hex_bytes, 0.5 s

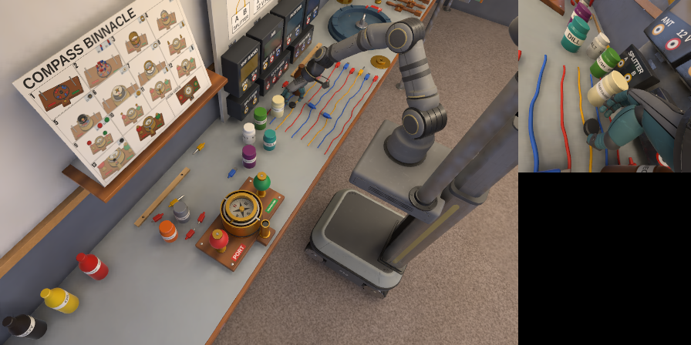R 154 1029 999, 0 100 0, -98 0 -21, 41, tips 13 12 104, 20 66 105, 6 66 105. Base. Camera 1069, 1 85 53, 100 -1 0

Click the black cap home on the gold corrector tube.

7FD8048BC8008008007D6800800800800800800800800800800800800
